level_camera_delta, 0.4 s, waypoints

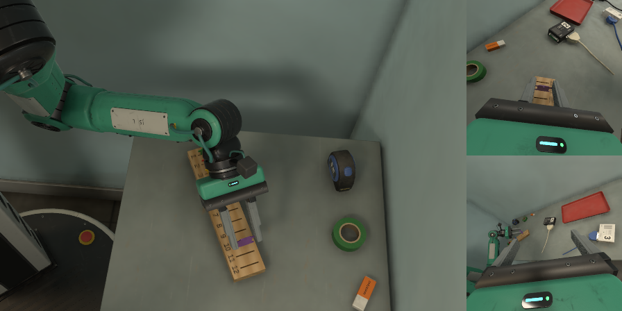R -256 588 -115, 81 51 30, 10 38 -92, 110. L 42 887 327, 26 64 -72, -94 0 -34, 34. Camera 971, 2 87 48, 100 -2 0

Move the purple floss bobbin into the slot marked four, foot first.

R500500500500500500500 L462488608500500500494
